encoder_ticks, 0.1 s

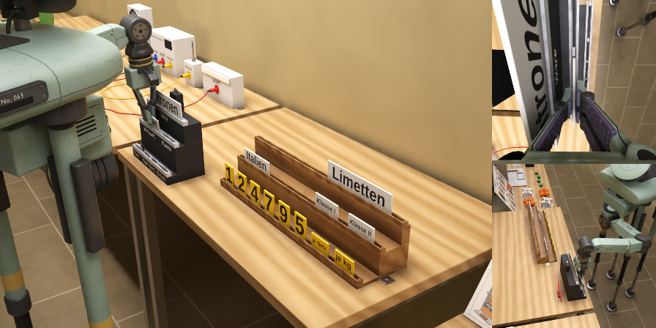R joints -82 105 75 102 72 98 91, 654 226 938, 5 -2 -100, -91 40 -5, 3. Torso joints 587. Base. Camera -468 -918 1523, 73 53 -43, 57 -82 -4
1112,3241,2906,3207,2871,3160,3078,3,587,0,0,2048

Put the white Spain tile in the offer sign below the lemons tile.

1112,3241,2906,3206,2870,3160,3078,0,586,0,0,2048
